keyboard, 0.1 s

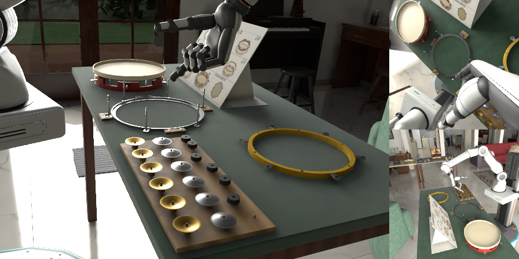R -51 201 978, -90 37 -23, 24 86 45, 97, tips 21 -16 175, 22 143 178, 9 62 105, -14 57 94, -30 55 85. Base. Camera 426, 2 38 92, 100 -6 0

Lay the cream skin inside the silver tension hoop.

> a6 f4 w19 k3 q1
